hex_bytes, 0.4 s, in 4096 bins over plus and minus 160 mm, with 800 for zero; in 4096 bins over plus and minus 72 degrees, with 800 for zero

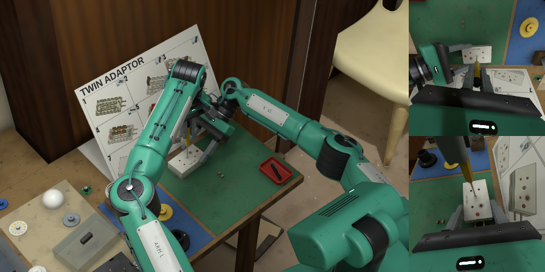R 0 1463 1262, -55 62 -56, -72 0 70, 57. L -19 1355 1241, 0 100 1, -85 0 -53, 13. Camera 1493, 1 74 67, 100 -2 0

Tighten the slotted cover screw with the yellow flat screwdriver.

80080080180080080091A8028017DC8017FDB9AFFF
